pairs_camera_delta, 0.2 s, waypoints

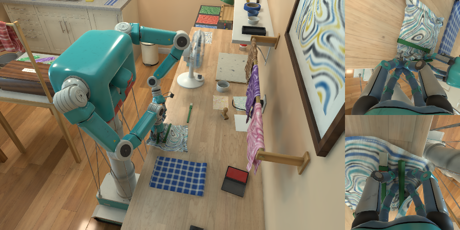R -86 128 1431, 1 72 69, -64 -53 56, 30, tips 0 -22 124, 21 0 123, 0 21 123, -21 0 123. L -63 3 1514, 23 96 15, 73 -6 -69, 0, tips 0 7 122, 7 0 121, 0 -5 120, -6 0 121. Base. Camera 2011, -1 -73 -69

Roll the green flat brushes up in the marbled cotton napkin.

R: position x=+0 y=+0 z=+0 rotation rx=+0.1 ry=+0.1 rz=+0.0 grip=+1 thumb thumb_x=+0 thumb_y=+0 thumb_z=+0 index index_x=+1 index_y=+0 index_z=+0 middle middle_x=+0 middle_y=+1 middle_z=+0 ring ring_x=-1 ring_y=+0 ring_z=+0 | L: position x=+0 y=+0 z=+0 thumb thumb_x=+0 thumb_y=-9 thumb_z=-5 index index_x=-12 index_y=+0 index_z=-7 middle middle_x=+0 middle_y=+10 middle_z=-7 ring ring_x=+11 ring_y=+0 ring_z=-6 | base forward=+0 left=+0 turn_left=+0.0
